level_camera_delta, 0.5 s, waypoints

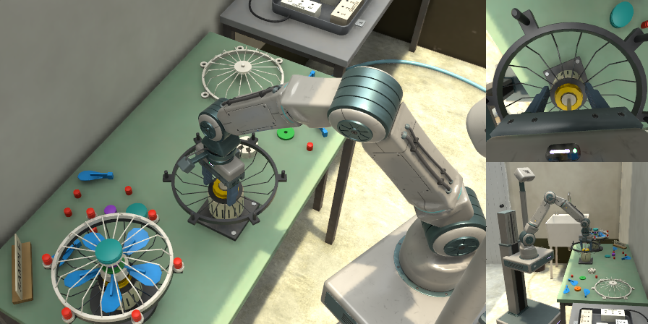R -57 1082 809, -4 100 -3, -68 0 73, 70. Base. Camera 1199, 0 77 64, 100 0 0

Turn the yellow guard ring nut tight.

R507500508502500498500 B500500501
